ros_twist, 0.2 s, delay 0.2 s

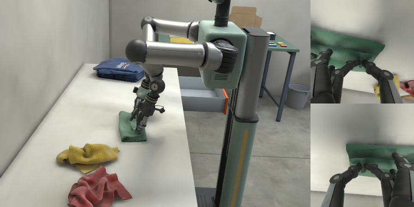R 446 -101 854, 33 5 -94, -28 96 -5, 1, tips 0 -9 144, 23 77 145, 0 10 146, -23 78 145. L 415 100 858, 34 7 -94, -29 96 -4, 1, tips 0 7 145, 23 -78 145, 0 -11 146, -23 -78 145. Base. Camera 339 1507 1625, 0 -91 -41, -100 -2 5

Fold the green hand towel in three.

right_twist: {linear: {x: 0.005, y: 0.005, z: 0.000}, angular: {x: 0.00, y: 0.00, z: 0.00}}
right_gripper: {position: 0.000}
right_thumb: {thumb_x: 0.000, thumb_y: 0.000, thumb_z: 0.000}
right_index: {index_x: 0.000, index_y: 0.000, index_z: 0.000}
right_middle: {middle_x: 0.000, middle_y: 0.000, middle_z: 0.000}
right_ring: {ring_x: 0.000, ring_y: 0.000, ring_z: 0.000}
left_twist: {linear: {x: 0.000, y: 0.000, z: 0.000}, angular: {x: 0.00, y: 0.00, z: 0.00}}
left_gripper: {position: 0.000}
left_thumb: {thumb_x: 0.000, thumb_y: 0.000, thumb_z: 0.000}
left_index: {index_x: 0.000, index_y: 0.000, index_z: 0.000}
left_middle: {middle_x: 0.000, middle_y: 0.000, middle_z: 0.000}
left_ring: {ring_x: 0.000, ring_y: 0.000, ring_z: 0.000}
cmd_vel: {linear: {x: 0.000, y: 0.000}, angular: {z: 0.00}}
